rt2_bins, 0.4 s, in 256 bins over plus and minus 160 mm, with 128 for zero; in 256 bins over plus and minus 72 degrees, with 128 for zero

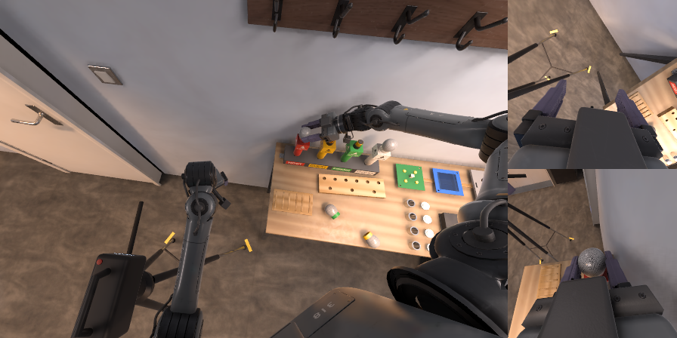R 471 -434 230, 49 62 -61, 78 -62 0, 46. L 462 -12 241, 12 0 -99, 0 -100 0, 94. Base. Camera 208 -30 966, 31 -19 -93, -53 -85 0

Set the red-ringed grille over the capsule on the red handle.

0 128 128 127 128 128 128 92 128 128 128 128 128 128 0 128 128 128
